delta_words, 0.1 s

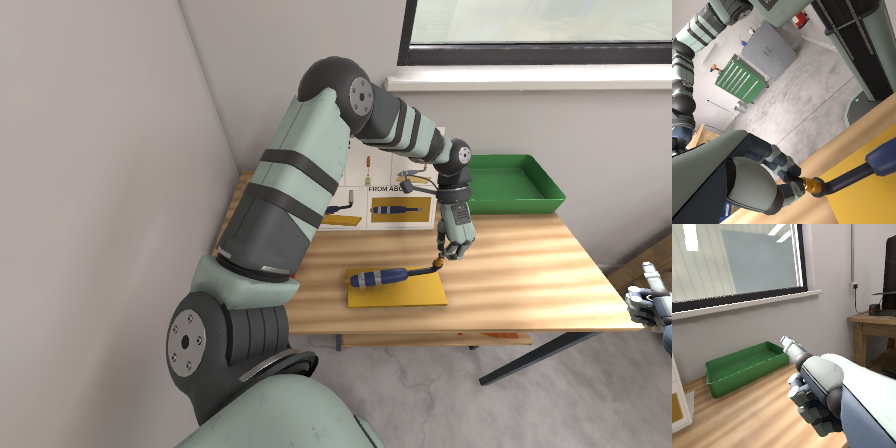R 462 417 209, -46 51 73, 82 -7 57, 0, tips 55 80 67, 19 34 50, 5 31 48, -10 29 45. L 234 474 337, 1 100 1, -25 -1 97, 5, tips 13 -30 104, 20 -46 106, 6 -50 106, -8 -34 55. Base. Head 52 49. Camera 1487, 0 75 66, 100 0 0

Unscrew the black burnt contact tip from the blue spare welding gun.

R left 1 up 1 tipaway 0t499500500i500504498m500505497r500502497 L left 1 up 1 tipnear 1 ccw 26 close 5t501492498i499503498m499505497r500500498 B500500500
